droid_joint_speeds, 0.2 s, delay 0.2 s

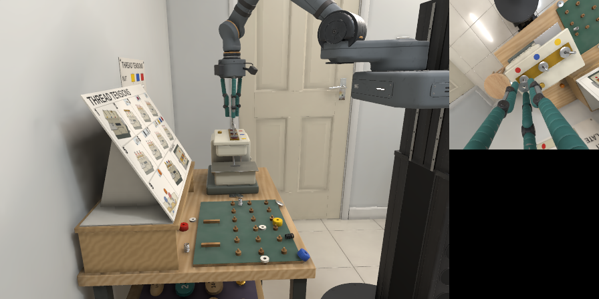R joints 7 34 40 100 -12 46 -60, 510 -276 251, 1 0 -100, -12 99 -1, 26. Torso joints 866. Base. Camera 561 832 413, -2 -96 -26, -100 2 -2

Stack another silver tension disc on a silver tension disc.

[-0.07, 0.10, 0.04, -0.04, 0.02, 0.00, 0.59, 0.87, 0.000, 0.000, 0.000, 0.00]
